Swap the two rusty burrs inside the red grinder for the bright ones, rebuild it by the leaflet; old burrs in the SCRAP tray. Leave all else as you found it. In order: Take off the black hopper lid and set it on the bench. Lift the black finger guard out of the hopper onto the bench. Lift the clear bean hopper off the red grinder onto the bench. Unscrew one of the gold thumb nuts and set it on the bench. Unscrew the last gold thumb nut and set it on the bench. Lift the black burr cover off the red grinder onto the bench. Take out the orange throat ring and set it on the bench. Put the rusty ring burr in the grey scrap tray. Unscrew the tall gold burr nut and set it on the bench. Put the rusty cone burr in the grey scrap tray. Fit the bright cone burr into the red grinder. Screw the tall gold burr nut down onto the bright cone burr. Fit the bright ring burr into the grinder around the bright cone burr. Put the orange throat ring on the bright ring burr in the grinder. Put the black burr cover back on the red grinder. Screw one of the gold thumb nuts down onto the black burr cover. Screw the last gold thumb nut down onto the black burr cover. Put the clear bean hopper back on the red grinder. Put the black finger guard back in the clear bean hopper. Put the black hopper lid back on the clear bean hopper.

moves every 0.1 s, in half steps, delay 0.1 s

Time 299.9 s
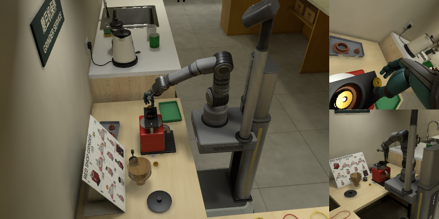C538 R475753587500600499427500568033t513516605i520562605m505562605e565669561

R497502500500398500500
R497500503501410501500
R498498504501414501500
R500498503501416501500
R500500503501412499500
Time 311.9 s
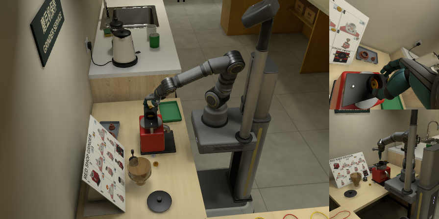C538 R479743559499600500422499563042t512512604i521566605m505567605e575672557

R517540369499510499500
R516568385499508499500
R512594401499506499500
R510616425499504499500
R506632448
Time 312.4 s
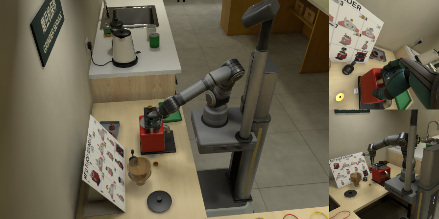C538 R482755534499600500427499568042t512512604i521566605m505567605e571678542

R504640469
R502642485
R502638496e468564437
R500632500e467566444
R500612503e469558455
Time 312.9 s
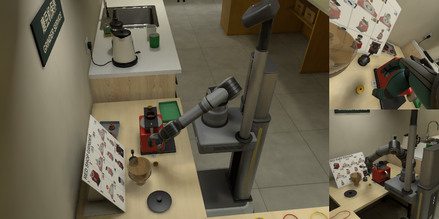C538 R483783528500600501427499568042t512512604i521566605m505567605e565692527

R500588503
R500554503
R500528503
hold
hold
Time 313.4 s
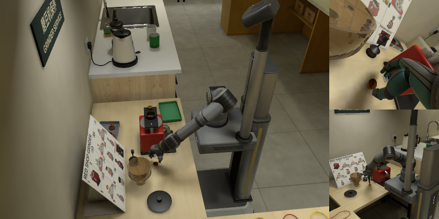C538 R483798528500600500427500568042t512512604i521566605m505567605e562699522

R499498501
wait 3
R499498501
hold
hold
R497518503500502500500t500504500i499496500m500496500
R497536503t500505500i499495500m500495500
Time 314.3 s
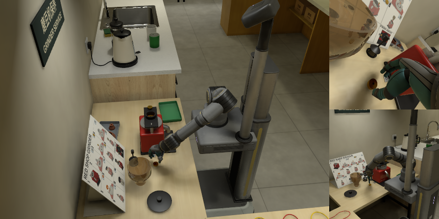C538 R483798528500600500427500568041t512513604i520565605m505566605e562699522

R497550503t500505500i500495500m500495500
R497550503t500504500i500495500m500495500
R499536501t500504500i500495500m500495500
Ri500495500m500495500
Rt500504500i500495500m500495500
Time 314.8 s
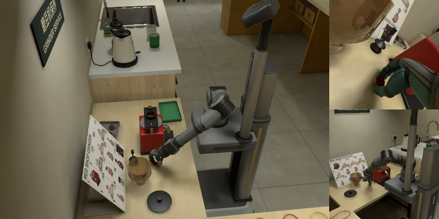C538 R483807529500600500428500569026t513519604i520557605m505558605e560705519

Rt500504500i500495500m500495500
Rt500501500i500499500m500499500
Rt501509498i499497499m500497498
Rt502517495i499493497m500493496
Rt502522493i499490497m500490496
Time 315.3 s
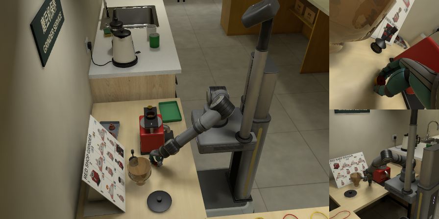C538 R483807529500600500428500569022t513521604i520555605m505555605e560705519

Rt502520494
Rt502520494i498489497m499490497
R499494501m499489496
R499486501m499490496
R499470501
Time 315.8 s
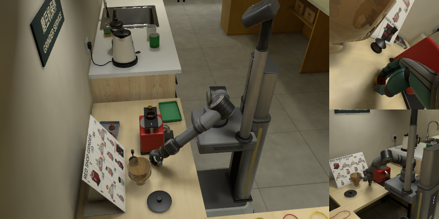C538 R483806529500600500428500569020t513522604i520554605m505554605e560705519

R499452501
R500422503500498500500
R500392503500494500500e525426545
R498366504500480500500e532406566
R497354506500460500500
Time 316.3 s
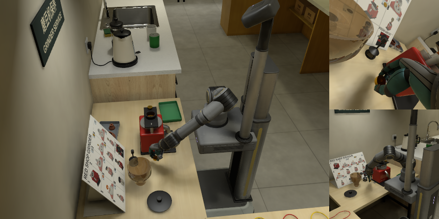C538 R483790529499600500425500566020t513522604i520554605m505554605e564693526

R497356511500434500500
R497366514500410500500
R498394515501402499500
R499428514501408499500
R498454513501420499500
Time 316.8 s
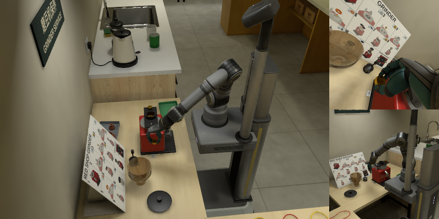C538 R482764531500600500401500516020t513522604i520554605m505554605e568672553

R498466510500428500500
R498474510500434500500
R498480510500436500500
R498484510500440500500
R497484511500440500500
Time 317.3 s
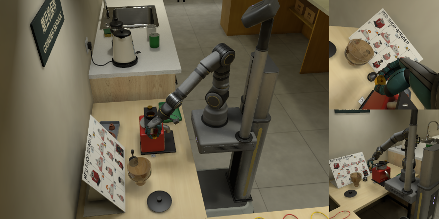C538 R482759532501600499405500468020t513522604i520554605m505554605e564667572

R497484511501436501500
R495484513501432501500t501521493
R495484510500430500500
R494484511499420501500
R495486513499404501500
